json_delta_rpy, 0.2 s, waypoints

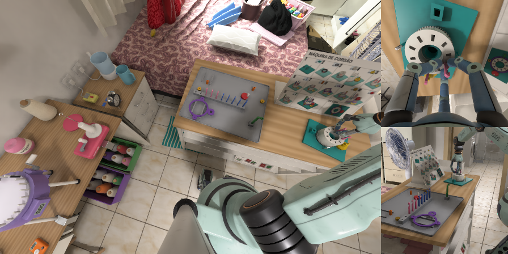R 445 -471 82, 4 -1 -100, 83 -55 4, 15, tips 0 -15 146, 14 8 146, -13 8 146. Base. Camera 26 225 704, 35 10 -93, 26 -96 0

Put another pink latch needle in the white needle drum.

{"arm": {"position": {"x": 0.0, "y": 0.0, "z": 12.0}, "grip": 0.11, "thumb": {"thumb_x": 0.0, "thumb_y": 0.5, "thumb_z": 0.0}, "index": {"index_x": -0.2, "index_y": 0.0, "index_z": 0.0}, "middle": {"middle_x": 0.2, "middle_y": 0.0, "middle_z": 0.0}}}
